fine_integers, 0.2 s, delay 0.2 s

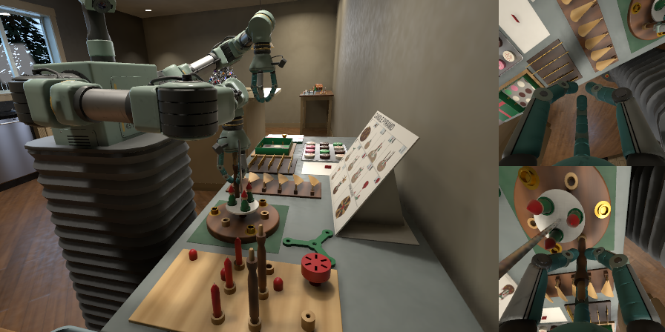R 391 19 115, 0 0 -100, -77 64 0, 11, tips 0 -14 146, 12 6 147, -12 7 147. L 423 297 322, 0 0 -100, -1 -100 0, 14, tips 0 15 147, 13 -8 147, -13 -8 147. Base. Camera 614 -660 401, -24 91 -33, 97 24 -4
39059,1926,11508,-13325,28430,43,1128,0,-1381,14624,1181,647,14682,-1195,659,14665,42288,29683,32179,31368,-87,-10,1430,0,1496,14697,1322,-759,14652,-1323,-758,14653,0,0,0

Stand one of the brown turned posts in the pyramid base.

39003,1954,12592,-13328,28434,33,2424,0,-2148,14603,1929,1129,14653,-1844,1032,14639,42304,29681,32173,31384,-89,-7,1435,0,1478,14690,1290,-774,14644,-1290,-774,14644,-6,1,-2
